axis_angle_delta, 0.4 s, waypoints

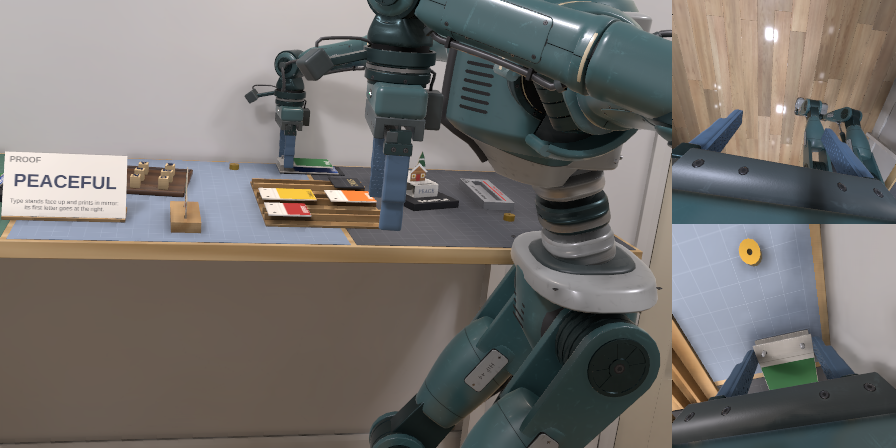R 377 -685 847, 0 0 -100, 14 -99 0, 75. L 276 366 1044, 0 0 -100, 0 -100 0, 110. Base. Camera 379 1194 1264, -6 -96 -29, -100 4 8

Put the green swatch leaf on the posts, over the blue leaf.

right position: 0.0 0.0 -0.7; gripper: 6.8
left position: 0.0 0.0 0.0
base: 0.0 -0.1 0.0
